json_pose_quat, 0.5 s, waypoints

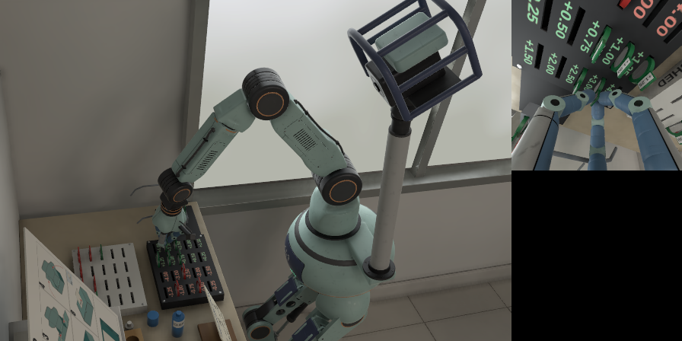R 432 -84 62, 2 -21 -98, 100 0 2, 4, tips 0 -11 147, 7 7 144, -8 6 145. Base. Camera 751 1260 1383, -31 -74 -60, -95 30 12
{"arm": {"position": [0.432, -0.084, 0.062], "rotation": [0.083, 0.704, 0.702, -0.066], "gripper": 0.004, "thumb": [0.000, -0.011, 0.147], "index": [0.007, 0.007, 0.144], "middle": [-0.008, 0.006, 0.145]}, "base": [0.000, 0.000, 0.000]}

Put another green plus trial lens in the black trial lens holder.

{"arm": {"position": [0.446, -0.084, 0.086], "rotation": [0.080, 0.705, 0.702, -0.063], "gripper": 0.027, "thumb": [0.000, -0.022, 0.147], "index": [0.018, 0.011, 0.146], "middle": [-0.018, 0.011, 0.146]}}
